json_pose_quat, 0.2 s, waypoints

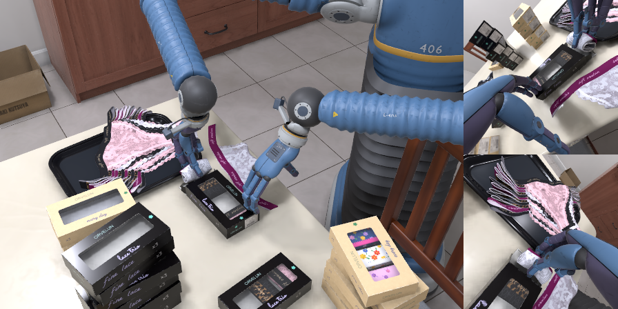R 560 -549 42, 24 28 -93, -60 -71 -37, 16, tips 15 27 144, 24 58 142, 7 58 142, -9 33 64. L 599 -345 60, -13 7 -99, -76 64 14, 116, tips 15 27 139, 23 -111 142, 6 -111 142, -10 -112 137. Camera 1513 -198 1016, -71 -19 -68, -24 97 -2
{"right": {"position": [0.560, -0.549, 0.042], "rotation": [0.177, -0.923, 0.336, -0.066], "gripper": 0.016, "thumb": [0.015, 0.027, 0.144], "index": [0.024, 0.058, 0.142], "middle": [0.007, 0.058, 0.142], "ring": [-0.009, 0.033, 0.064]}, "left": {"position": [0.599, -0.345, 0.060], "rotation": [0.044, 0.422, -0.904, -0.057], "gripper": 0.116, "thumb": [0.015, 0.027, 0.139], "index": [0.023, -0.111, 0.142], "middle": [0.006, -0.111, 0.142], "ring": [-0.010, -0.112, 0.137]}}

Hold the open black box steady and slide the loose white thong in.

{"right": {"position": [0.560, -0.548, 0.045], "rotation": [0.186, -0.920, 0.339, -0.071], "gripper": 0.046, "thumb": [0.015, 0.005, 0.143], "index": [0.024, 0.079, 0.143], "middle": [0.007, 0.079, 0.143], "ring": [-0.009, 0.032, 0.068]}, "left": {"position": [0.599, -0.344, 0.058], "rotation": [0.048, 0.422, -0.903, -0.063], "middle": [0.007, -0.111, 0.143]}}
